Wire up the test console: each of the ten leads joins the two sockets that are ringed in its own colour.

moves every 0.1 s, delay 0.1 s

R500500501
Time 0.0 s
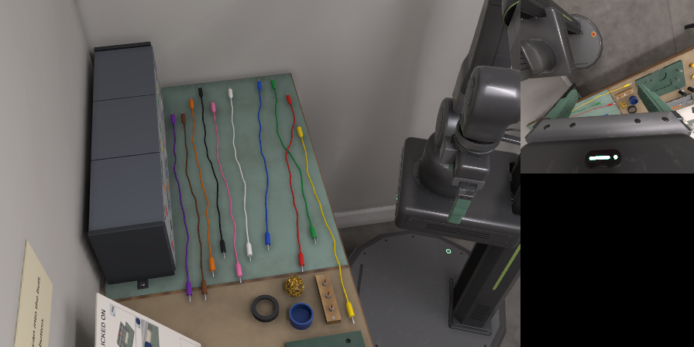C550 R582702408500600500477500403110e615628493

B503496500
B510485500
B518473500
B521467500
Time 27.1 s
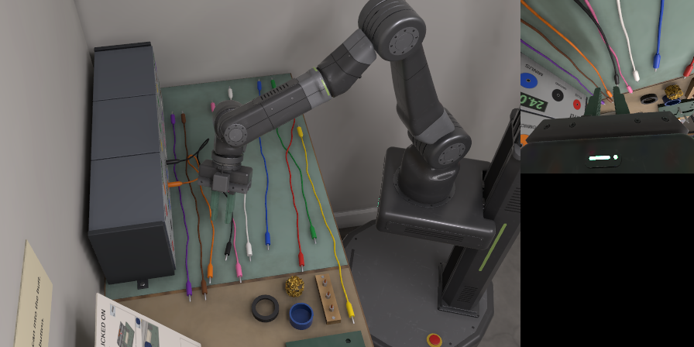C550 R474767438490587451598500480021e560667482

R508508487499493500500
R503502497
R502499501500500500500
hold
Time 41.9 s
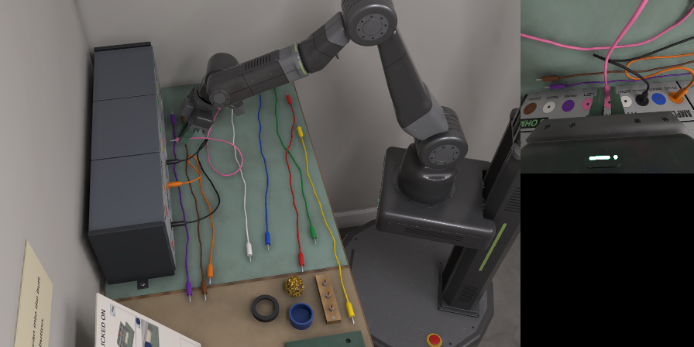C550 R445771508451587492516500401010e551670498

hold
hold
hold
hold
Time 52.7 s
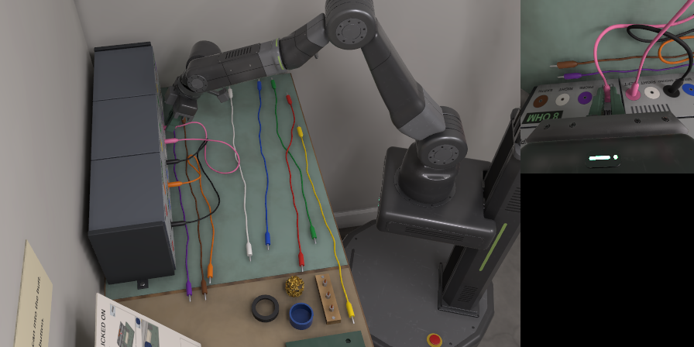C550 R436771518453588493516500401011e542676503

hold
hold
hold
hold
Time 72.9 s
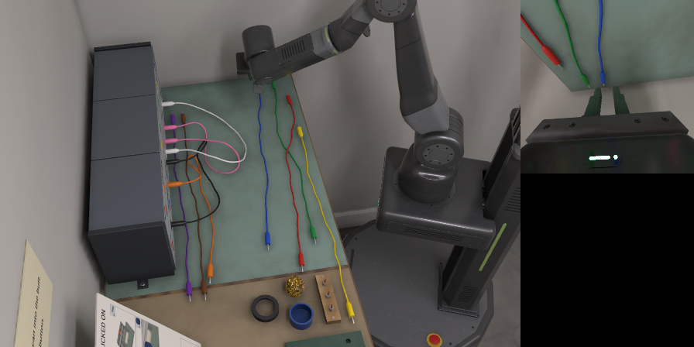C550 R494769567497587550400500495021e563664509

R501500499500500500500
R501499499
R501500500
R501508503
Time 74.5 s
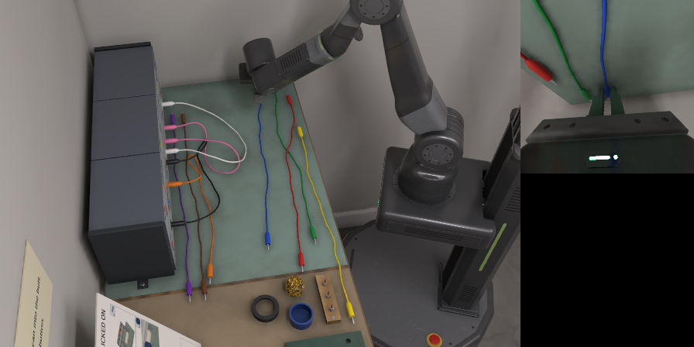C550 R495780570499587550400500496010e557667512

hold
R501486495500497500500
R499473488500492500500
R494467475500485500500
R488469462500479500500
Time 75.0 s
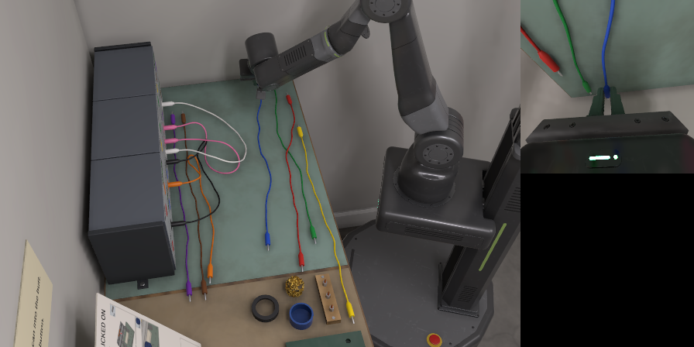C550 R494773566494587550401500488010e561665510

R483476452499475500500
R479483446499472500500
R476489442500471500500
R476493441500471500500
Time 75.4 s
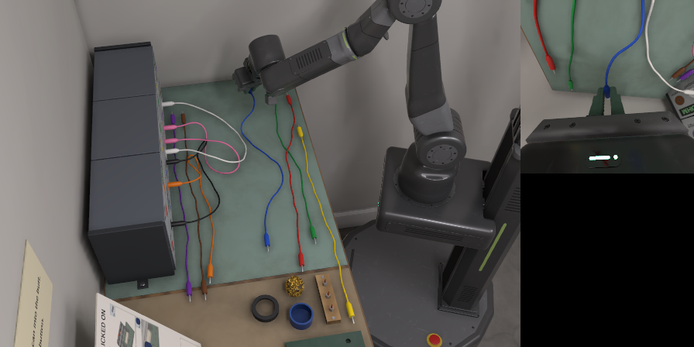C550 R486763545476587544413501451010e572660502

R476496441499472500500
R477498441499472500500
R477501441499471501500
R477503441499471501500
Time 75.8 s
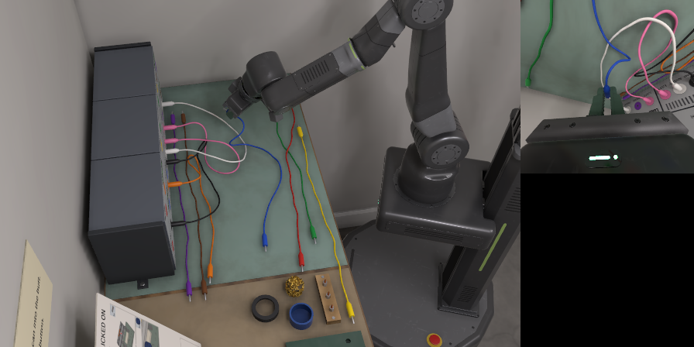C550 R476762519460587530441501419010e575659497

R476505442499471500500
R476507443499472500500
R475508449499473500500
R473509456499475500500
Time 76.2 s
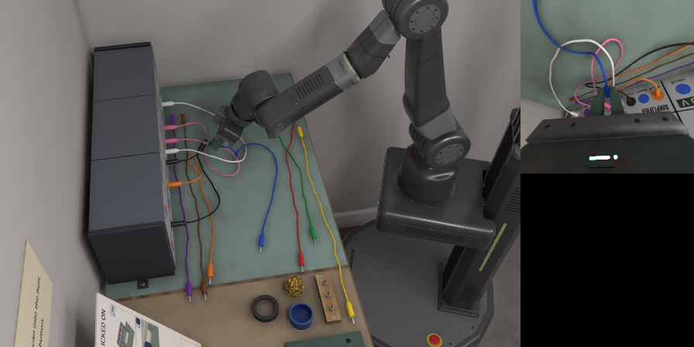C550 R466764493451587511480500402010e571661491

R470511469499478500500
R469511481500482500500
R474509491500487500500
R482506496500491501500
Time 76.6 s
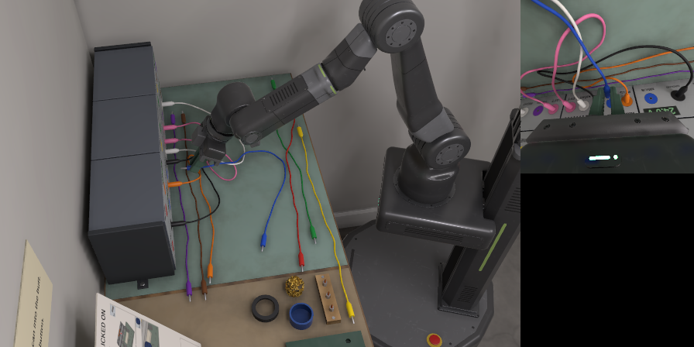C550 R452769481451587494512500401010e558667487

R492503499
hold
R501499500500500500500
hold
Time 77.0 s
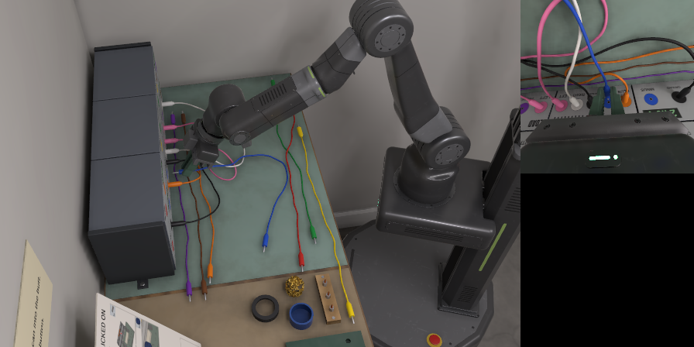C550 R450770480450587492516500401010e555668487

hold
hold
R497498500
R492498499
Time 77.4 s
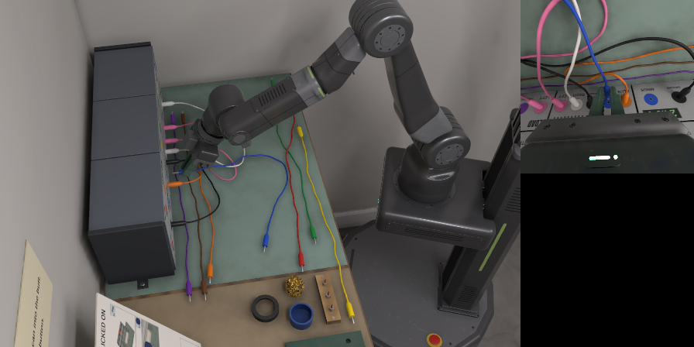C550 R449770480451587492516500401010e555668487

R488499499
R487500499
R483500498
R480501497
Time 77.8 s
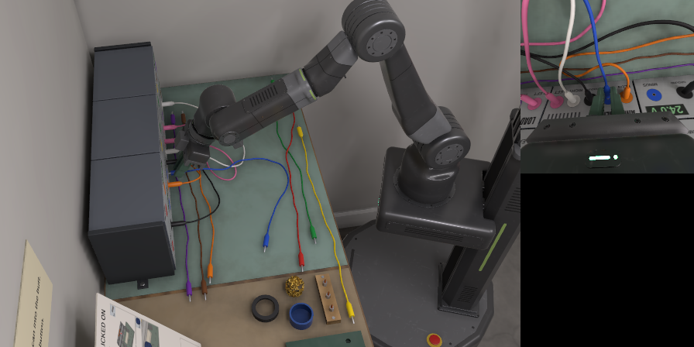C550 R444770480451587492516500401010e552670486

R484501498
hold
hold
R494500499
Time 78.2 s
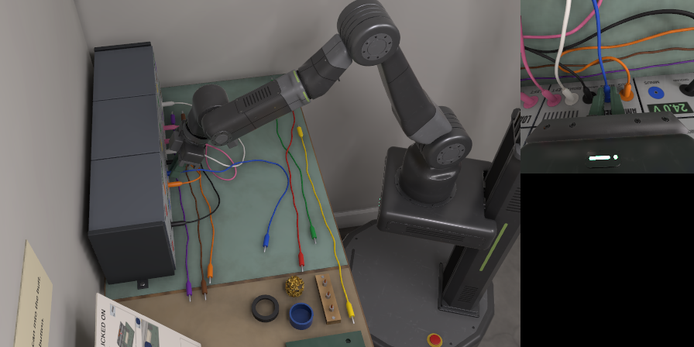C550 R442771479453588493516500401010e549672486

R499499500499500504511
R501498500
hold
hold
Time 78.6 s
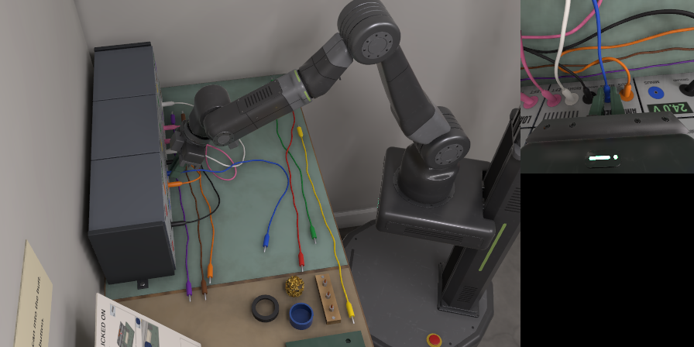C550 R442771479452587492516500401010e550671486

hold
hold
R501499501500500500500
hold
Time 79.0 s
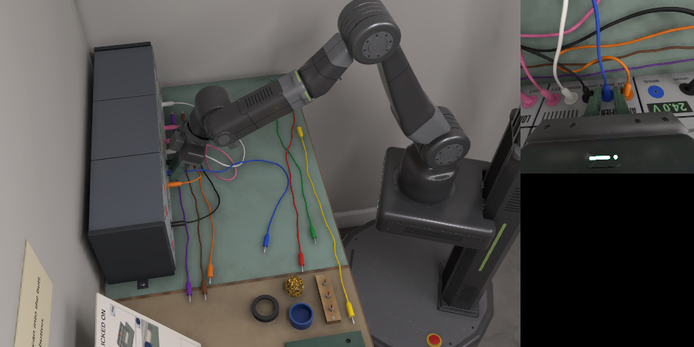C550 R442770479451587492516500401021e550671486

hold
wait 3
R502499501
hold
hold
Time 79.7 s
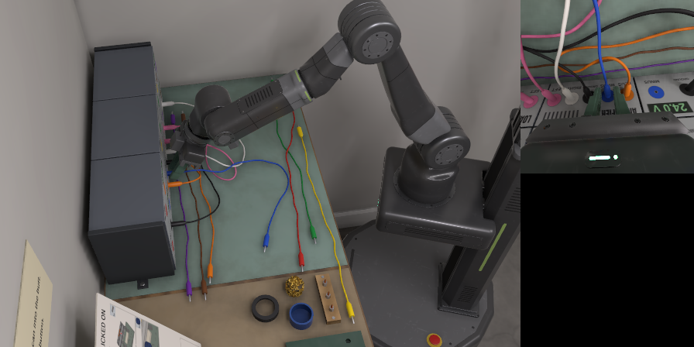C550 R442770479451587492516500401021e550671486

hold
R511486502500499500500
R523474502500496500500
R534471494500488501500
R540477484500481500500
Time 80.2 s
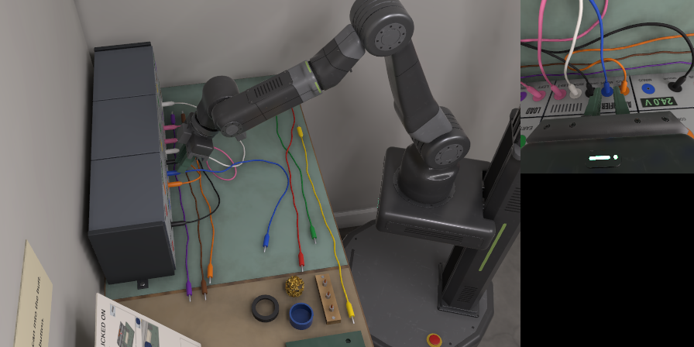C550 R449763480451587490521500402021e556668488

R540487476500476500500
R536496472500474500500
R534502470500473499500
R533504469500473499500
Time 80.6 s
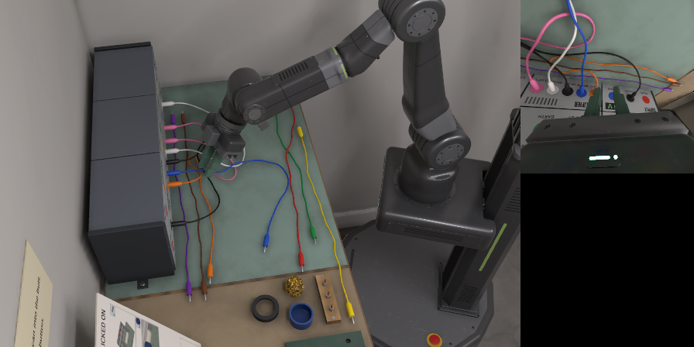C550 R465759469457586474554501416021e569661490

R533505469499473499500
R533505470499473500500
R534506470500473500500
R535507469500473499500
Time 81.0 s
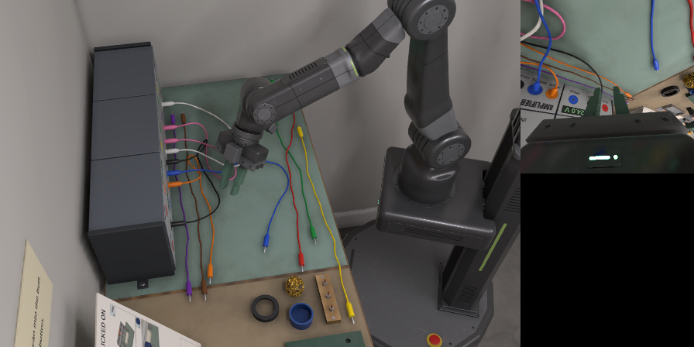C550 R479761456471586459583500443021e574660489

R536511468500474499500
R537515469499475500500
R531516474499480500500
R523514482500486500500
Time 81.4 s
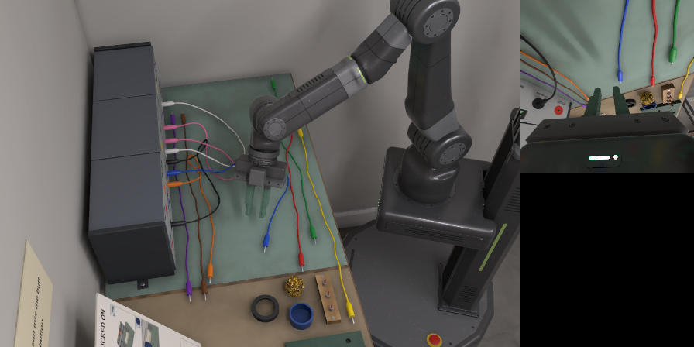C550 R496768441490586451598500481021e574660486

R513508491
hold
hold
hold
hold
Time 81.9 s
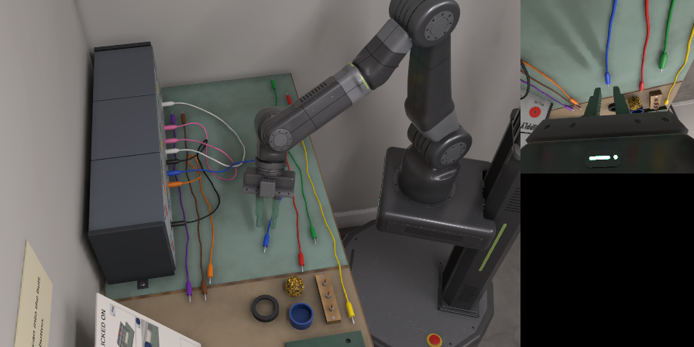C550 R499770439493587451599500487021e574660485

hold
R500500500
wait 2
R500499501500499500500
hold
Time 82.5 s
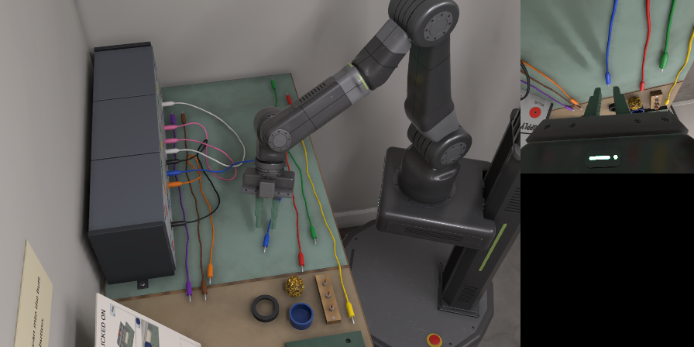C550 R499770438493587451599500487021e574660485

hold
R501509497500501500500
R502518494500502500500
R502521494
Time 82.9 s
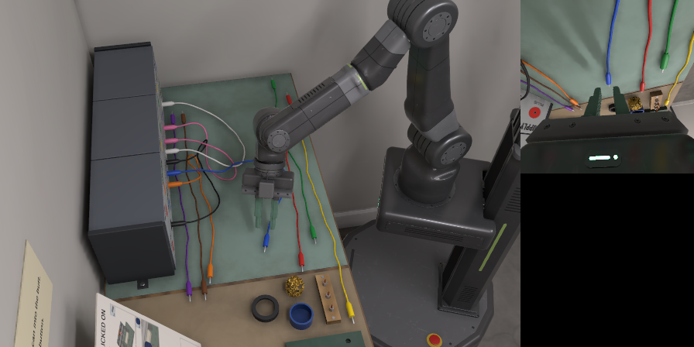C550 R499771438494587451599500487021e573661484

R501518496500501500500
R501513498
R501507500
R501502501
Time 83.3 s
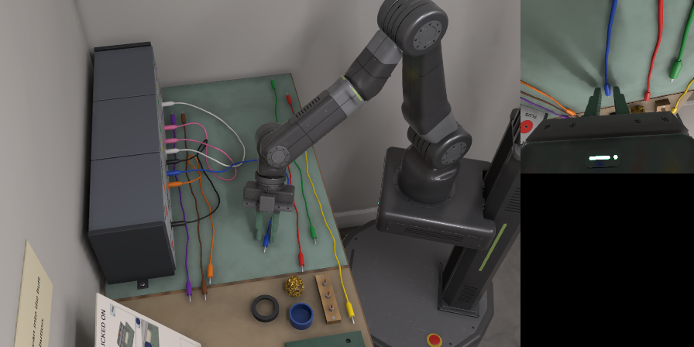C550 R499780436493587451599500485021e568663481

R501500501
R501500501500500500479
hold
hold
hold
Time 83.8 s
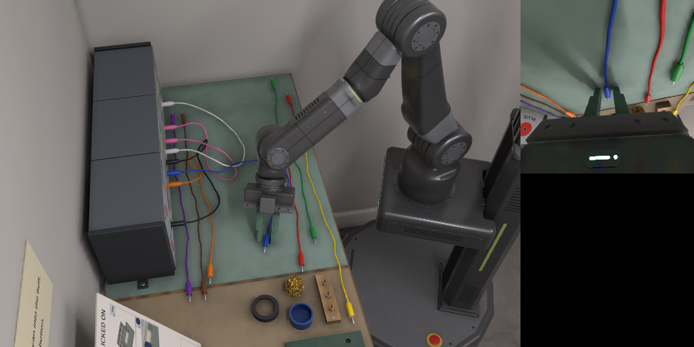C550 R499780436493587451599500485021e568663481

R501499500
hold
hold
hold
R501486506499503500500
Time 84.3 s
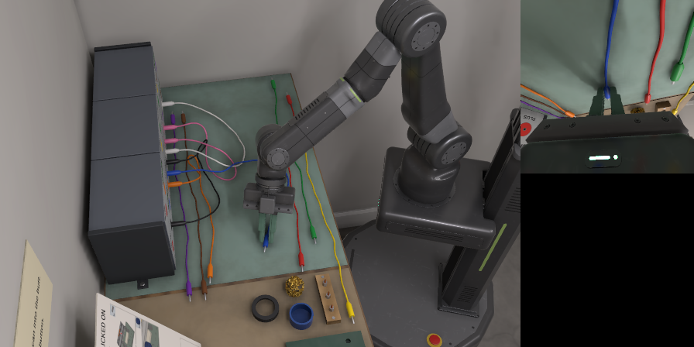C550 R499780436493587451599500485010e568663481

R500474511499507500500
R493469517500514501500
R483472520500522500500
R475481521500526500500
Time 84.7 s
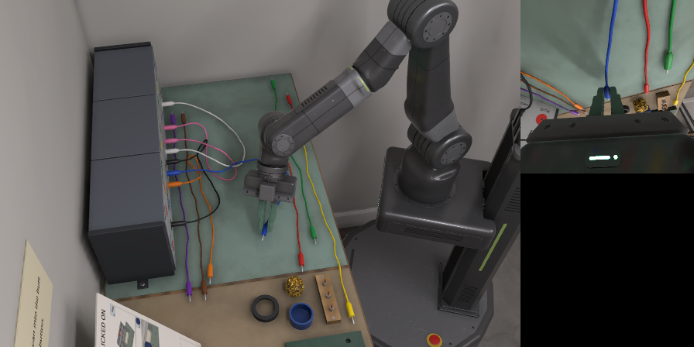C550 R498772440487586451597500474010e575660485

R471490520500528500500
R469496518501529500500
R469498518501529500500
R469499518500528501500
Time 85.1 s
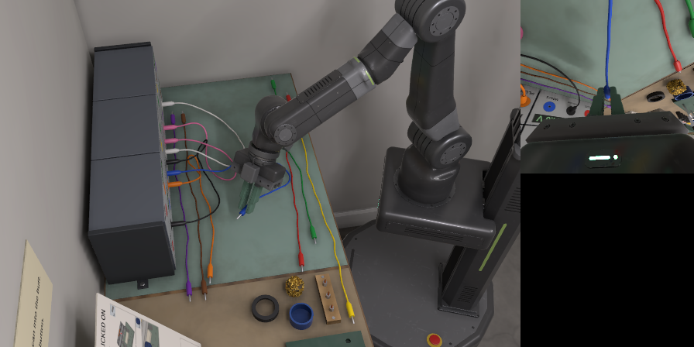C550 R485766448469587461578499437010e577659486

R468500519500528501500
R466502517500529500500
R464504515500528500500
R463506509501523501500
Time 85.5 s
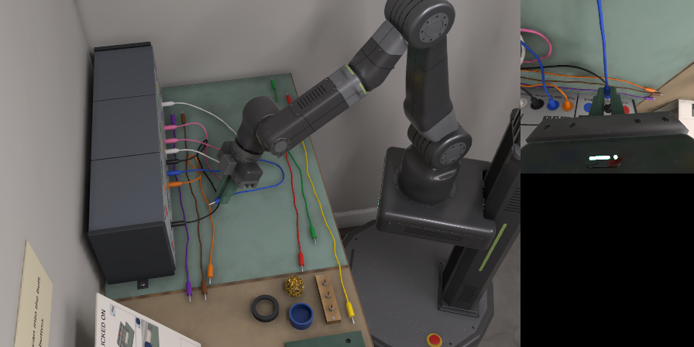C550 R471766456456587477545499411010e571662484

R465509503501518501500
R472509500500512501500
R481507499500507501500
R491502500
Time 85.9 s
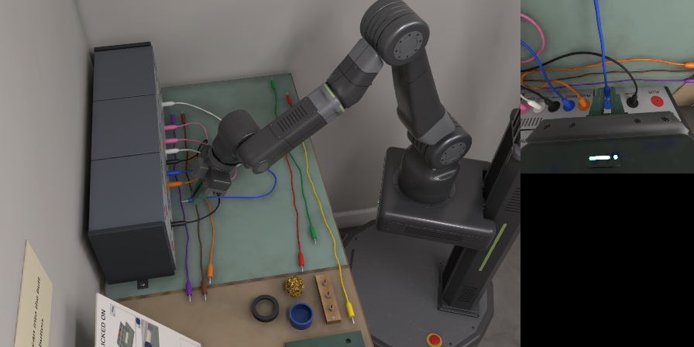C550 R456770458451587491519500402010e560667479

R499500500500501500500
hold
hold
R501499501
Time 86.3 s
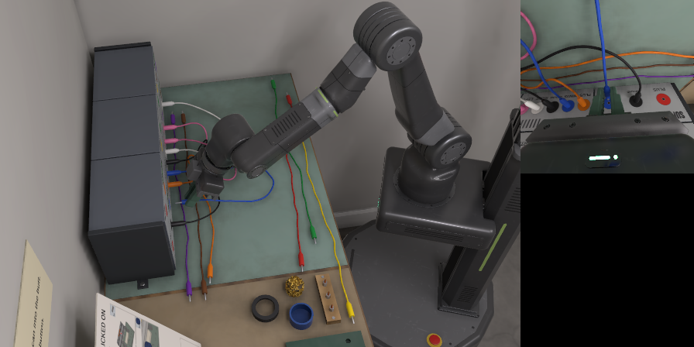C550 R453771457451587492516500401010e557669478

hold
hold
R502498501
hold
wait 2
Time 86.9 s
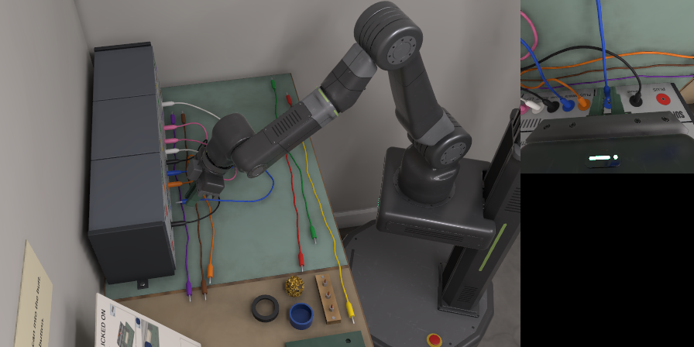C550 R454771458451587492516500401010e558669478

R496499500
R491499499
R488499498
R487499498
R483500498
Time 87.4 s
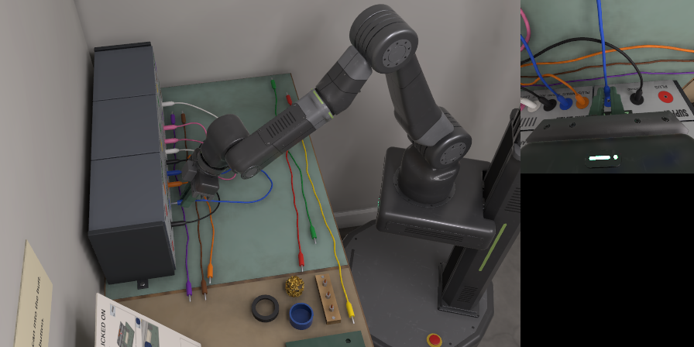C550 R450771457451587492516500401010e555670477

R479501497
R483500498
R486501498499500503500
hold
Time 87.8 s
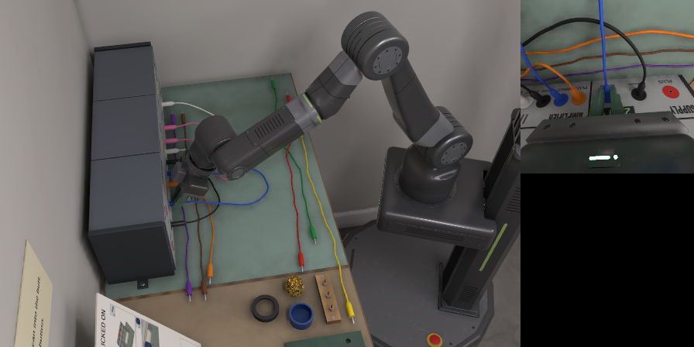C550 R446771456453588493516500401010e551673476

hold
R496500500
R500499501499500503511
R501499501
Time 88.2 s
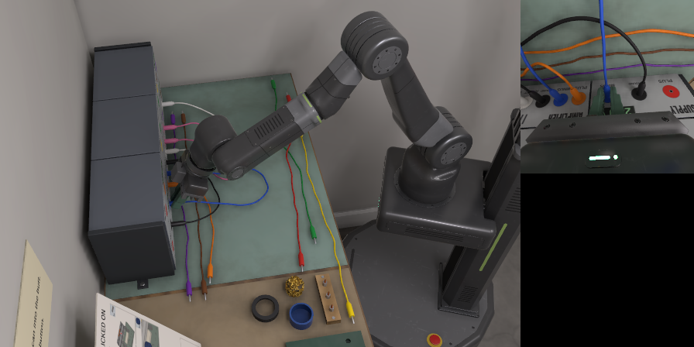C550 R445771456452587492516500401010e551673476

R501499501
hold
hold
hold
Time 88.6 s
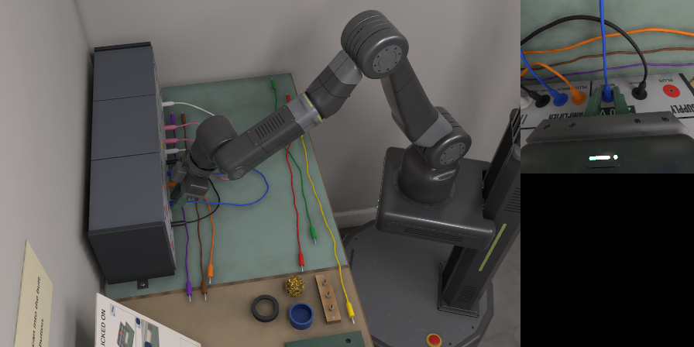C550 R445771456451587492516500401021e552672476

hold
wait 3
R502498500
hold
hold
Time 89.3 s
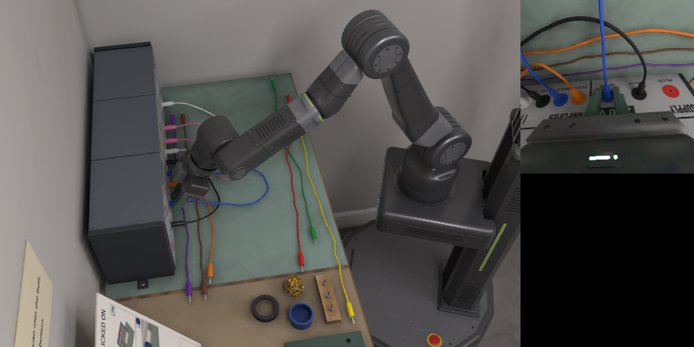C550 R446771456451587492516500401021e552672476

hold
R512485502500498500500
R523472501500495500500
R528470493500486499500
R525479484501477498500
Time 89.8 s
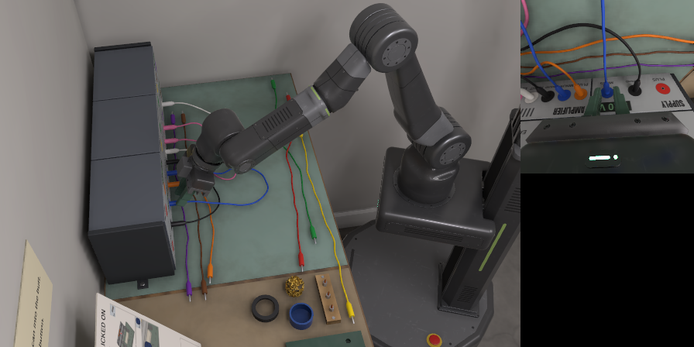C550 R450765456451587490519500402021e558668478

R519489477501473497500
R513497474501472496500
R509502473502471497500
R509504473502471497500
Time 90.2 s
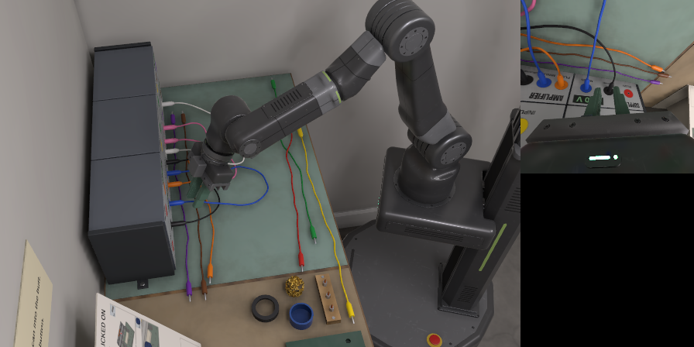C550 R459760447461589475554500416021e562666480

R509504474502471498500
R509504474503471498500
R509504474503471498500
R510506474503471498500
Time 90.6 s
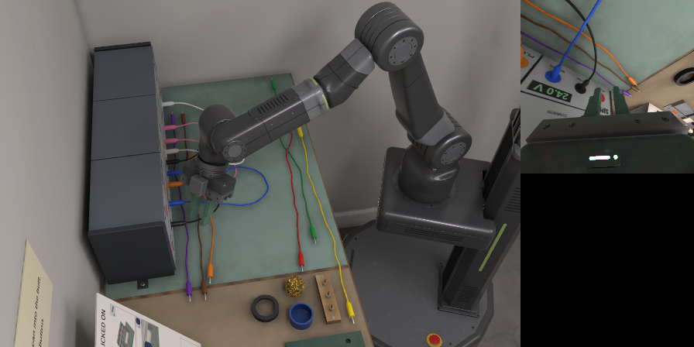C550 R462762435478591465585500447021e557669477

R510510473503472499500
R509513473503473499500
R508515476503478500500
R507515482502484500500
